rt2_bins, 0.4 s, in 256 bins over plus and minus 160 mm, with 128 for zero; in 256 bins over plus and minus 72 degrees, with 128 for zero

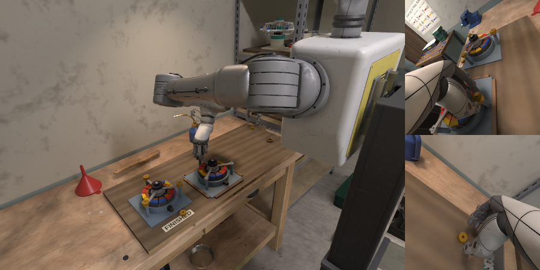R 632 -465 70, 1 0 -100, 100 0 1, 38, tips 14 23 134, 26 78 135, 7 78 136, -11 43 71. L 542 51 104, -1 0 -100, 47 -88 0, 14, tips 16 -33 134, 26 -68 136, 6 -59 132, -11 -47 60. Base. Camera -173 654 709, 67 -58 -47, -67 -74 -4

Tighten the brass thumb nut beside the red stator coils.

0 128 128 128 128 128 128 160 128 128 128 128 128 128 128 128 128 128 128 128 129 128 128 127 129 201 212 127 131 128 128 125 128 128 126 128 128 128 128 128 128 128
